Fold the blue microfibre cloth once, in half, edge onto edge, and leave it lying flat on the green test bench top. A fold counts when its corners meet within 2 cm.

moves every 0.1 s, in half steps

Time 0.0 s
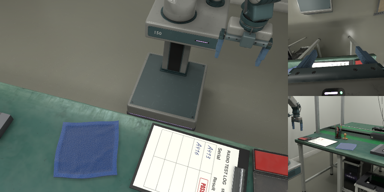C552 R572640396500600500596500471110e550549475

R500500500500500500460
R481502494500498500460
R453506487500496500460
R424512477497496500472
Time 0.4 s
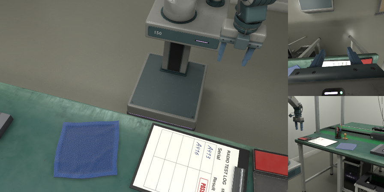C552 R566641394500600500596500473049e549549474

R403516469497494500500
R392518467497492500500
R389520467498492501500
R392520467498492501500
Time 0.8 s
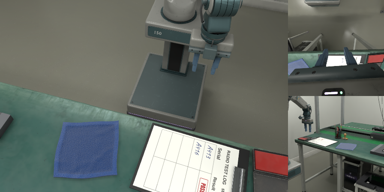C552 R543645387500600498598500478044e544550470

R392520467497492500500
R389522467496492501500
R389522467496492501500
R394522466497492502500
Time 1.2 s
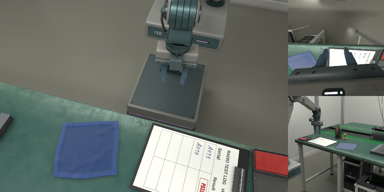C552 R520649381500600496599499484044e536554463

R392524467498492501500
R392526467497492500500
R392526467497492500500
R392526467496492501500
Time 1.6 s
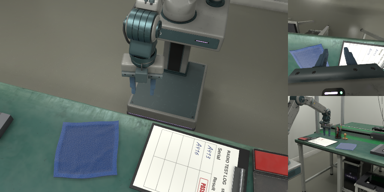C552 R498654374500600494600499490044e526560455

R392528467496492501500
R392530467496494501500
R394532466497494502500
R395532468498492501500
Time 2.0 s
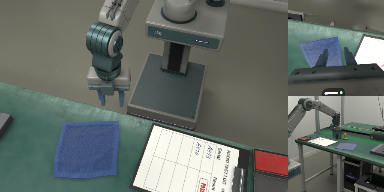C552 R475661368500600492600500496044e514571447

R395534468497492500500
R393536469496492501500
R396538469496492501500
R410534474496494501500
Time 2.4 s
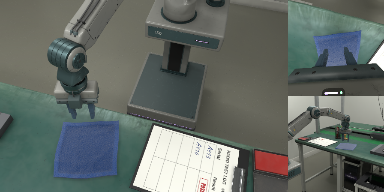C552 R453668361501600491600499502044e500587440

R430528479498496501500
R459516488498496501500
R484508495
hold
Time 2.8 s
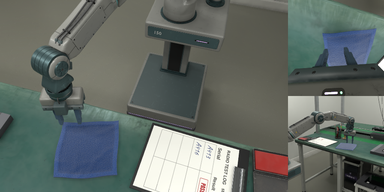C552 R446672359501599490600500504044e494597437

hold
hold
hold
R482504471488500501500
R463510443477500499500
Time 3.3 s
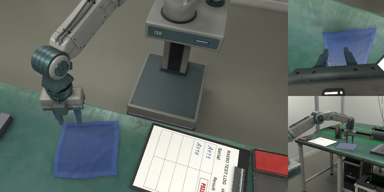C552 R445671357500599487600500504044e493599437

R455524431473500497500
R460534438473502497500
R473550456477500499500
R485562476483500500500
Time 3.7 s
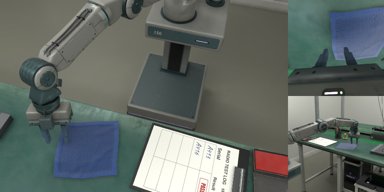C552 R437679345501595470600500504044e487616434

R495552489
R498532497
R502514499
hold
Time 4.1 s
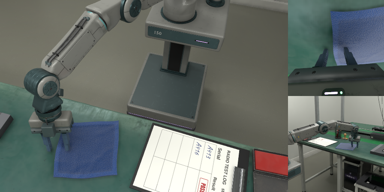C552 R436686344501594466600500504044e486618435

R500504500
hold
hold
R502504499500500500493
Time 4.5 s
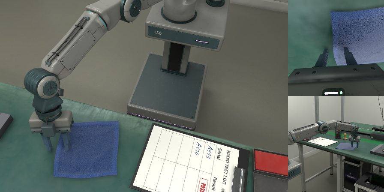C552 R436686344501594466600500504044e486618435

hold
R503504500
R503504500500500500493
hold
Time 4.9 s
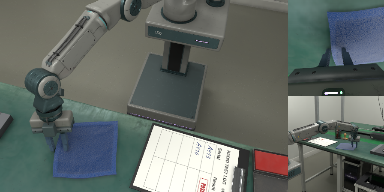C552 R437686344502594466600500504031e486617435

R502504499501500502493
hold
R502504499500500500493
hold
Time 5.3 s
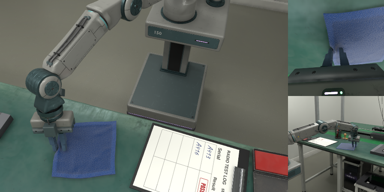C552 R437686344502594466600500504017e486617435

R500504500500500500493
hold
R498504501501500502496
hold
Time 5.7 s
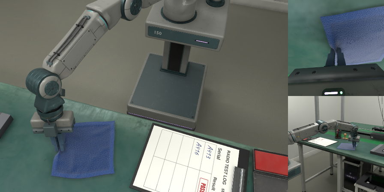C552 R437686344502594465600500504006e486616435

R500506500500500500497
hold
R501506502
hold
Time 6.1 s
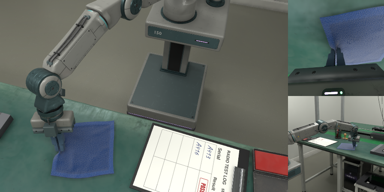C552 R437686344501594465600500504004e486616435

hold
R504486502501500509504
R511468502501500519500
R527450503500500530500
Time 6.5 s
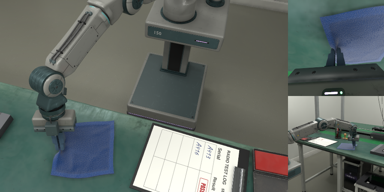C552 R438683344496594465600506504005e489609435

R542448504499500533500
R559454506500500534500
R569464507500500534500
R579478507499500536500
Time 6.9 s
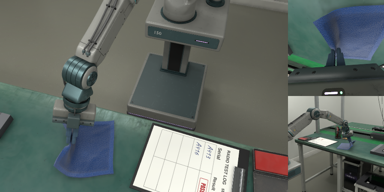C552 R449674345473590465595530504004e506588436

R580490508498500534500
R577506508499500533500
R569520507499502533500
R558532505500502524500
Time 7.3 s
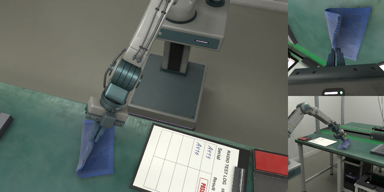C552 R465674346453580464586552503004e532582432

R545538504501500514500
R522538504500500507500
R511532502
R506520501
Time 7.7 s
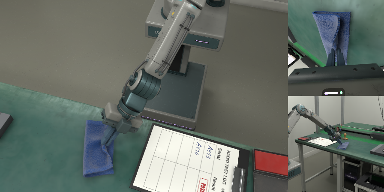C552 R472681346447577464582558503004e543587428

hold
hold
hold
R497500500500500500526
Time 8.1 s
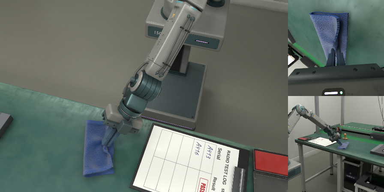C552 R472682346447577464582558503009e544587428

hold
R500500500
hold
R507500500500500493500
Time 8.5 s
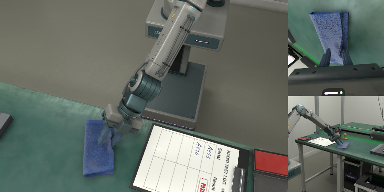C552 R472682346447577464582557503030e543587428

R518498501501500482500
R528496502502500472500
R533496501501500464500
R528502502502500462500
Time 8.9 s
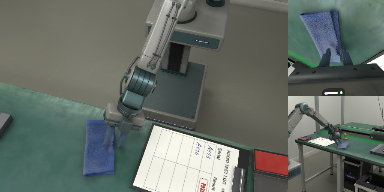C552 R477682347465587464592539503030e533582432

R521508502502500462500
R514514499502500462500
R507516500502498459500
R503504500501498464500
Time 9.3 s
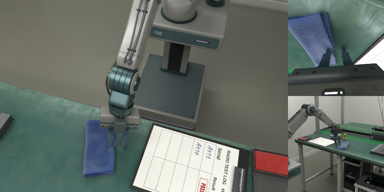C552 R480685347490593466599512504030e515582436

R500486500500500476500
R504456499501500484500
R504422499502500489500
R503400500501500492500
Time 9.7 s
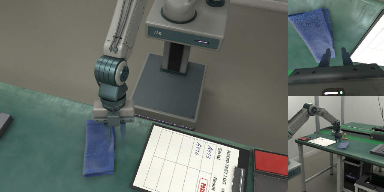C552 R481673347500594466600501504030e508581440

R504398502
R503414500
R503436500
R500460500
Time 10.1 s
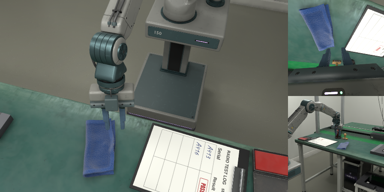C552 R481657347501594466600500504030e510575445

R500482500
hold
hold
hold
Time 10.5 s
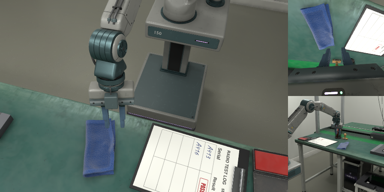C552 R481656347501594466600500504030e511574445

hold
hold
hold
hold
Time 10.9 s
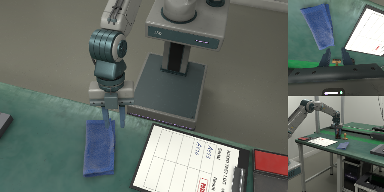C552 R481656347501594466600500504030e511574445

hold
hold
hold
hold
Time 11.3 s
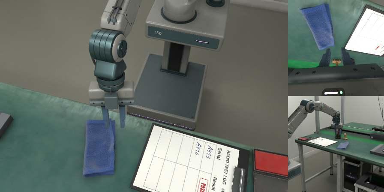C552 R481656347501594466600500504030e511574445

done
